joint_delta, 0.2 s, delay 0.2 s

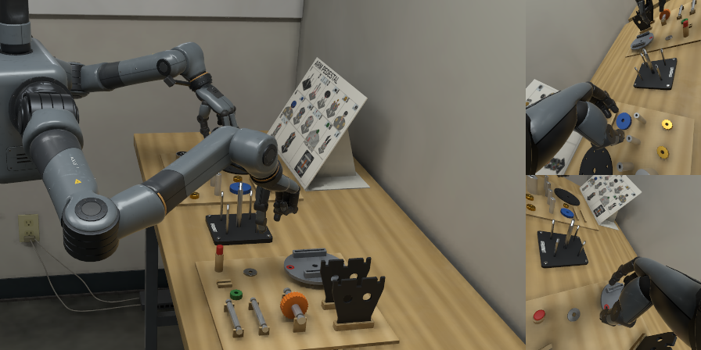R joints -6 69 9 125 74 -67 0, 498 -354 994, -1 0 -100, 89 47 -1, 32, tips 17 13 123, 26 79 125, 6 44 75, -13 40 67. L joints 39 52 -33 119 66 -73 6, 556 98 1013, 0 0 -100, -62 79 0, 33, tips 17 -22 123, 26 -72 125, 6 -72 124, -13 -40 67. Torso joints 673. Base. Camera -205 -1661 1723, 42 82 -39, 90 -43 6

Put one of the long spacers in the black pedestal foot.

Rt500500500i500500500m500500500 L505452448463505534410502t500501500i500499500m500499500r500500500 B500500500
